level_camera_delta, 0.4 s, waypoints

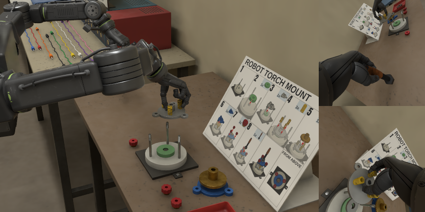R 37 555 1081, 7 99 -11, 92 -2 39, 37, tips 13 11 105, 21 60 105, 5 62 106, -8 35 47, -18 35 43. L -160 526 1407, 0 100 0, -90 0 43, 15, tips 13 -24 104, 18 -53 106, 4 -50 105, -10 -45 102, -23 -46 92. Base. Camera 715, -1 46 89, 100 2 0

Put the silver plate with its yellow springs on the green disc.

R481506444500498502485t501518497i498492498m500491498r500500500l501499500 L500499500500500500485t501486496i499513495m499502499r500500500l500500500 B500500500
